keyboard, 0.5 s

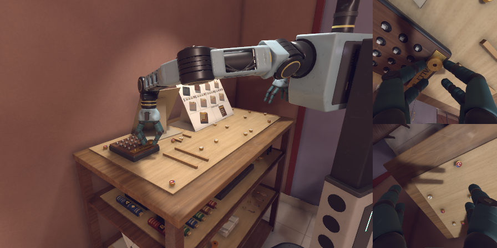R 528 283 1262, -6 99 14, -91 0 -42, 112, tips 19 -66 131, 19 66 131, -19 66 131, -19 -66 131. L -147 351 809, -1 99 -14, 100 0 -4, 28, tips 19 22 131, 19 -22 131, -19 -20 130, -19 20 131. Base. Camera 418, 0 33 95, 100 0 0

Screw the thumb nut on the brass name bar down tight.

L> d14 w11 q60 middle 0 -1 0
